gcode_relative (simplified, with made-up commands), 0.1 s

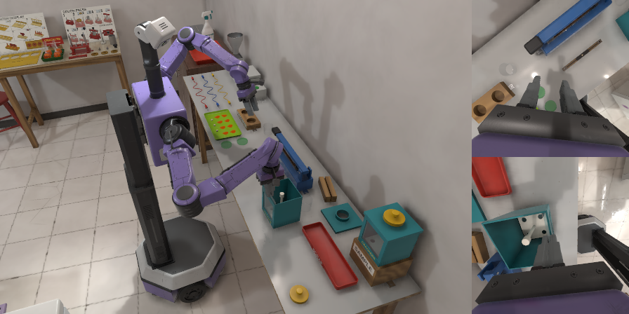R 347 -472 154, 0 0 -100, -100 3 0, 3. L 483 -6 232, 21 -27 -94, -79 -61 1, 40. Base. Camera -101 -1341 1113, 27 73 -62, 93 -37 -4

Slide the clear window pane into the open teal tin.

T1 G91 G1 X0.0 Y0.0 Z0.0 A0.0 B0.0 C0.0 S21.2
